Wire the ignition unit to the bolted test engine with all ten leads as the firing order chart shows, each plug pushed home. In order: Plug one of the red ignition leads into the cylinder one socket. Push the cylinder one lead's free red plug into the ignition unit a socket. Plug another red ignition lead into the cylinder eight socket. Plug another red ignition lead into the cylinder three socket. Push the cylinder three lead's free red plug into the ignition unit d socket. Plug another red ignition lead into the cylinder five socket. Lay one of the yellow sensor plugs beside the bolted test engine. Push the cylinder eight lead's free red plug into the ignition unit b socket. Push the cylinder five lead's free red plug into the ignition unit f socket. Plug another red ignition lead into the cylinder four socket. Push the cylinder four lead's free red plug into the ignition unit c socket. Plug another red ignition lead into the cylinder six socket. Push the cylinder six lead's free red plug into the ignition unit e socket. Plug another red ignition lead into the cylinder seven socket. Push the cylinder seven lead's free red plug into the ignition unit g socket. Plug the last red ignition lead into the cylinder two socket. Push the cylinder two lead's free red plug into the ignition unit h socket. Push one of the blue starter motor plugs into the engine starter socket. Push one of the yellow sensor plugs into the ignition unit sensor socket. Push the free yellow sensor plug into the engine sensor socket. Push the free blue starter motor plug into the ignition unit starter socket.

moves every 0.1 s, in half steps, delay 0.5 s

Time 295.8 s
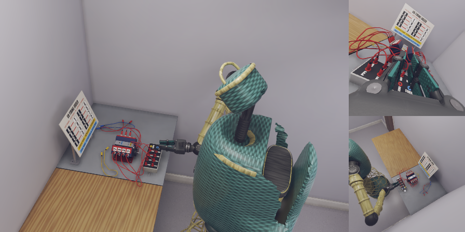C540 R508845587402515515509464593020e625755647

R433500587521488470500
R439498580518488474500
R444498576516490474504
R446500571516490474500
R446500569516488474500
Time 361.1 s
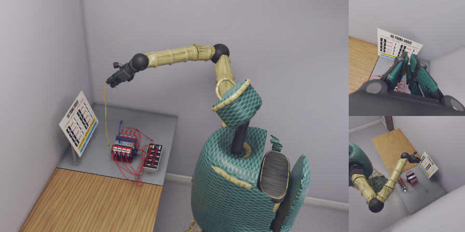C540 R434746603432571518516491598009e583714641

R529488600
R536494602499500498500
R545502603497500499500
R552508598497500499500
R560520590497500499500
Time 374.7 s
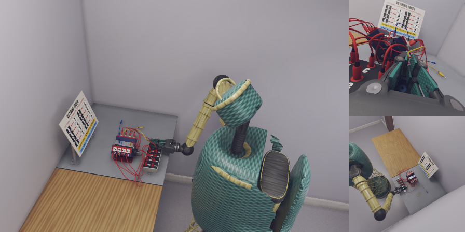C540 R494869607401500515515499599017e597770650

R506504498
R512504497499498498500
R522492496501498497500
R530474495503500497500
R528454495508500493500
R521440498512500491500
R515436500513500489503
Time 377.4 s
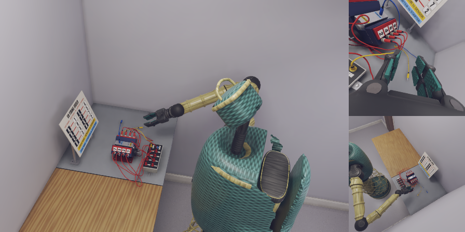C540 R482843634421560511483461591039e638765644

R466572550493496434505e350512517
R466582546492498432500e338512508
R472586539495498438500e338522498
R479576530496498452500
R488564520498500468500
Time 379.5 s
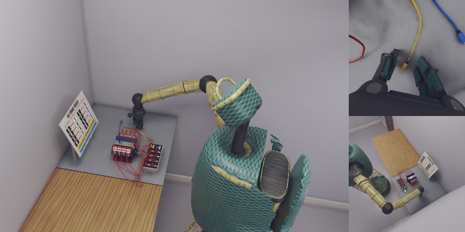C540 R465878659500600500464500593028e576772648

hold
hold
hold
R499498496
hold
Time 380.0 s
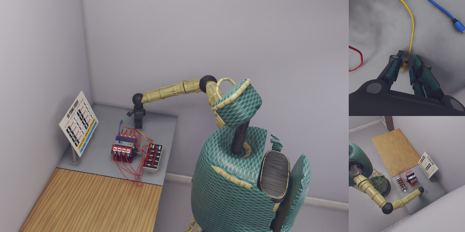C540 R466878660500600500475500597026e576772648

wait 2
R502500499
hold
R502502499
R502504499503502501500
R499510498
R499516498500500500500
R499518498
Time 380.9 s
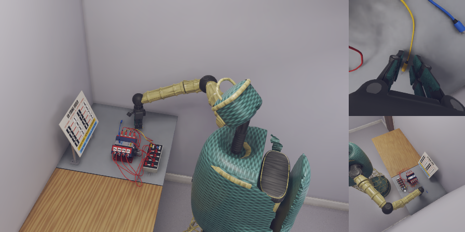C540 R466878659500600500475500597026e576772648

R500514500
R500506500
hold
hold
R502504499500500500474
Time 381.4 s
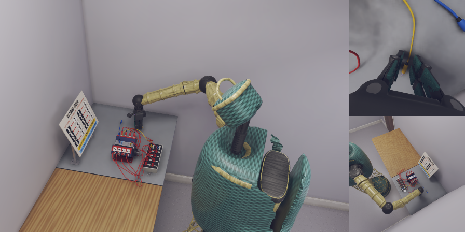C540 R466882659500600500475500597026e575773648

hold
hold
hold
hold
hold
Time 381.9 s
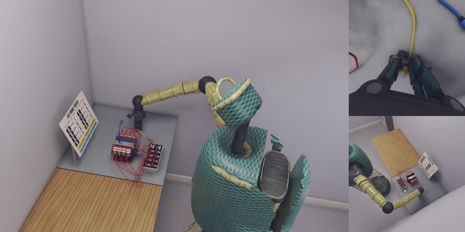C540 R466882659500600500475500597022e574773648

R500494500
R500484500
R506466498501500504500
R515448494501502508500e544486508
R532432487502504516500e580482511
R549426483503506525500
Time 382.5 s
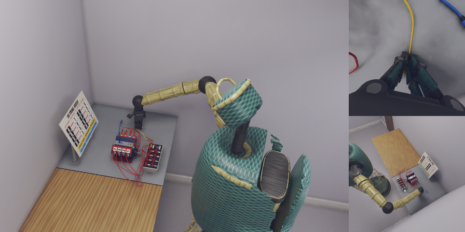C540 R466882659500600500475500597009e575773648

R565426481503508533500
R575428477500510539500
R571426472502510542500
R555422470501510545500
R521420466499508548500
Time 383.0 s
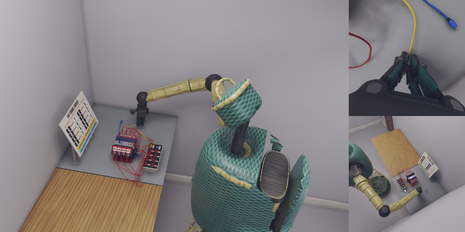C540 R472868658489599503479494598009e592769650

R483420464499508548500
R445420459499508548500
R420422456499508548500
R423436451498506544500
R440456446498506539500
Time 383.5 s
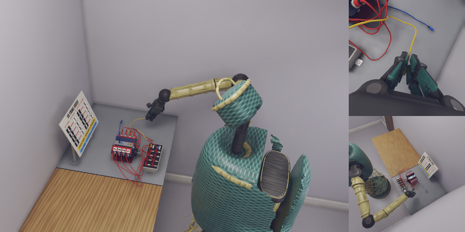C540 R486848651452587508491487599009e630764646

R454472445498504538500
R471490443497502531500
R483504442498502527500
R487508441497502525500
R490510437497502525500
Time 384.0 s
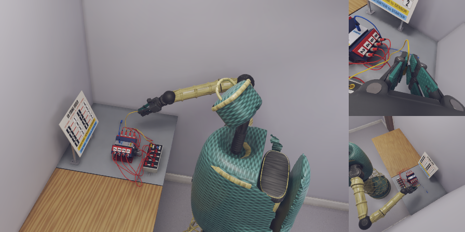C540 R470830639422562512505486599009e631764646

R494514436499502524500
R497516432499502524500
R499516432498502527500
R497522422497502531500e453536506
R494528403498502538500e434556507
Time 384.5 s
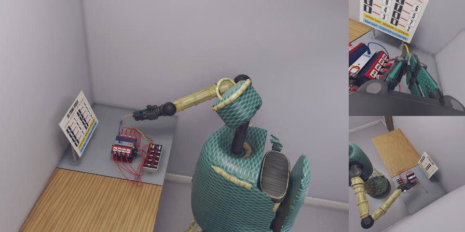C540 R465830624410541513510490599009e626766647

R490534403495500536500e422566503
R482538421495500532500
R476540451499500520500
R478536477500500511500
R483528494
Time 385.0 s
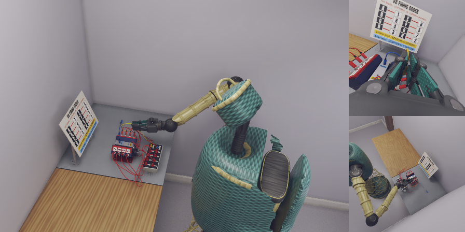C540 R464836603402516514514495599009e615774649

R490518497
R496510500
hold
hold
hold
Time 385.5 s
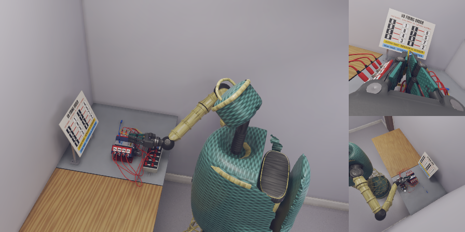C540 R459845592401499514514500599009e599786648

R500500500
R500502500499500498500
R500506500
R499508498
R499510498
R499510498
R500512500
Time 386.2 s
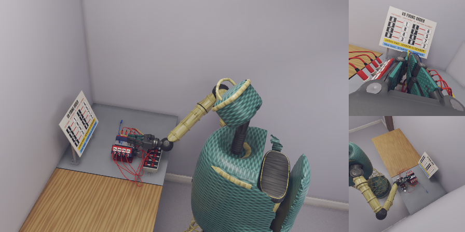C540 R459847592401499514514500599009e598787648

R502514499
R502514499
R502514499
R502516499
R502518499
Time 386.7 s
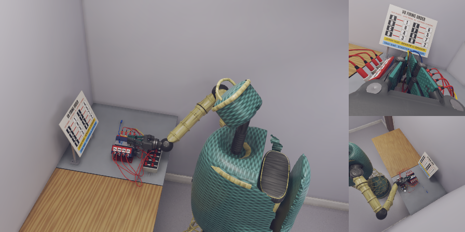C540 R458849592401500514514500599009e597788648

R502520499499502498500
R502520499
R502518499
R500500500499500498500
hold
